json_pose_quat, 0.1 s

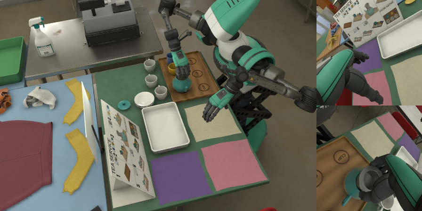R 348 -75 137, -4 -15 -99, -4 99 -15, 61, tips 15 11 124, 21 85 125, 4 87 125, -12 85 122, -27 83 109. L 400 332 213, 0 1 -100, -100 0 0, 96, tips 15 12 123, 21 -106 124, 4 -106 125, -13 -107 122, -28 -104 102. Base. Camera 968 1095 1282, -24 -64 -73, -90 43 -7
{"right": {"position": [0.348, -0.075, 0.137], "rotation": [0.021, 0.020, -0.997, 0.076], "gripper": 0.061, "thumb": [0.015, 0.011, 0.124], "index": [0.021, 0.085, 0.125], "middle": [0.004, 0.087, 0.125], "ring": [-0.012, 0.085, 0.122], "little": [-0.027, 0.083, 0.109]}, "left": {"position": [0.400, 0.332, 0.213], "rotation": [0.003, -0.707, 0.707, 0.001], "gripper": 0.096, "thumb": [0.015, 0.012, 0.123], "index": [0.021, -0.106, 0.124], "middle": [0.004, -0.106, 0.125], "ring": [-0.013, -0.107, 0.122], "little": [-0.028, -0.104, 0.102]}, "base": [0.000, 0.000, 0.000]}

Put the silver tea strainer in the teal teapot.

{"right": {"position": [0.348, -0.075, 0.132], "gripper": 0.046, "thumb": [0.015, 0.023, 0.123], "index": [0.021, 0.079, 0.125], "middle": [0.004, 0.084, 0.125], "ring": [-0.012, 0.083, 0.122]}, "left": {"position": [0.399, 0.331, 0.213]}}
